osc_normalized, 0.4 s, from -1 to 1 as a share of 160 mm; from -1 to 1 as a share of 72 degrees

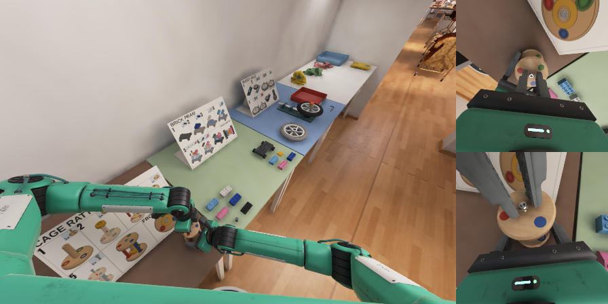R 397 175 818, 24 75 -62, 95 -30 0, 75. L 399 179 900, 1 0 -100, 100 4 1, 18. Base. Camera 136 6 1603, 70 4 -71, 6 -100 0

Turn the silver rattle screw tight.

[0.000, 0.000, 0.000, 0.000, 0.000, 0.000, -0.19, 0.000, 0.005, 0.003, -0.007, 0.003, 0.641, 0.68, 0.000, 0.000, 0.000]
